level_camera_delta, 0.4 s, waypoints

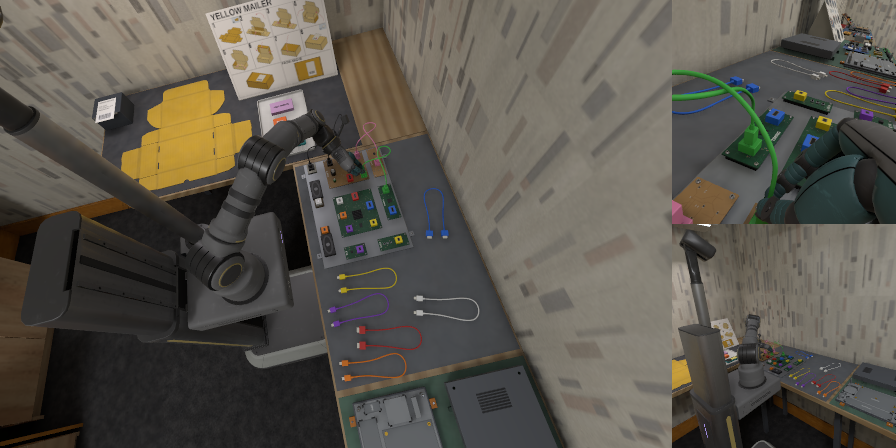R -19 853 557, 58 81 7, 21 -7 -98, 0, tips 14 33 104, 14 45 105, 6 37 54. Base. Camera 903, -11 91 39, 99 12 0

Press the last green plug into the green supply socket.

R496494499500500500523t498480501i498520500m500500506 B500500500
